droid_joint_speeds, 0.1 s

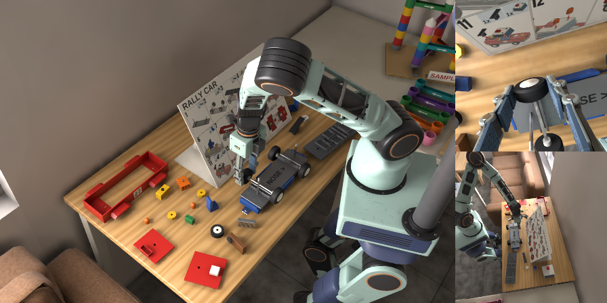R joints -34 49 -49 130 71 37 -47, 379 -59 69, -1 0 -100, -41 -91 0, 50. Torso joints 406. Base. Camera 192 845 1138, 18 -66 -73, -96 -28 1

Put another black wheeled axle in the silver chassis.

[0.00, 0.00, 0.00, 0.00, 0.00, 0.00, 0.00, 0.71, 0.000, 0.000, 0.000, 0.00]
